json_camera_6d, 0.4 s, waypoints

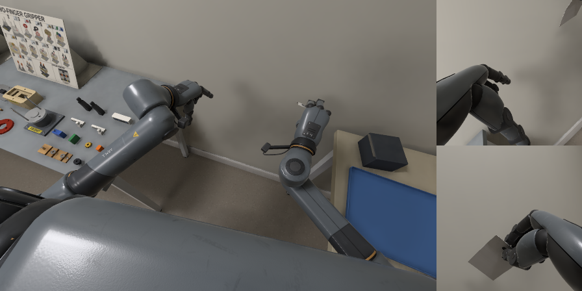R 284 -112 562, 41 -47 78, 23 -78 -58, 0, tips 17 41 122, 24 54 124, 6 52 124, -14 43 57. L -66 -126 597, 14 28 95, -52 83 -17, 71, tips 17 13 122, 29 -105 124, 6 -44 75, -13 -40 66. Base. Camera 671, 0 -50 -87
{"right": {"position": [0.284, -0.112, 0.562], "rotation": [-0.881, -0.422, 0.214, 0.231, -0.778, -0.585], "gripper": 0.000, "thumb": [0.017, 0.041, 0.122], "index": [0.024, 0.054, 0.124], "middle": [0.006, 0.052, 0.124], "ring": [-0.014, 0.043, 0.057]}, "left": {"position": [-0.066, -0.126, 0.597], "rotation": [0.840, 0.472, -0.267, -0.524, 0.835, -0.172], "gripper": 0.071, "thumb": [0.017, 0.013, 0.122], "index": [0.029, -0.105, 0.124], "middle": [0.006, -0.044, 0.075], "ring": [-0.013, -0.040, 0.066]}, "base": [0.000, 0.000, 0.000]}

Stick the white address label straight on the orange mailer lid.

{"right": {"position": [0.225, -0.119, 0.562], "rotation": [-0.983, -0.163, 0.090, 0.080, -0.805, -0.588], "gripper": 0.000, "thumb": [0.018, 0.049, 0.119], "index": [0.023, 0.048, 0.122], "middle": [0.006, 0.048, 0.122], "ring": [-0.013, 0.043, 0.056]}, "left": {"position": [-0.066, -0.126, 0.597], "rotation": [0.838, 0.474, -0.271, -0.528, 0.829, -0.185], "gripper": 0.071, "thumb": [0.017, 0.012, 0.122], "index": [0.029, -0.106, 0.123], "middle": [0.006, -0.044, 0.074], "ring": [-0.013, -0.040, 0.066]}, "base": [0.000, 0.000, 0.000]}
